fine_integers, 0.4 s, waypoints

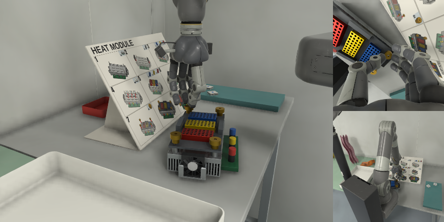R 450 133 113, 0 0 -100, 94 -34 0, 14, tips 0 -20 176, 30 17 178, 0 18 178, -30 17 178. Base. Camera -67 699 361, 69 -64 -35, -68 -73 0
45027,13276,11326,-25635,-18068,0,1416,0,-1990,17567,3034,1716,17795,0,1756,17830,-3034,1714,17795,0,0,0

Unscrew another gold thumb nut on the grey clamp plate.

44952,13237,11317,-30967,-5251,23,1366,0,-1956,17553,3034,1742,17806,0,1768,17825,-3034,1741,17806,0,3,-1
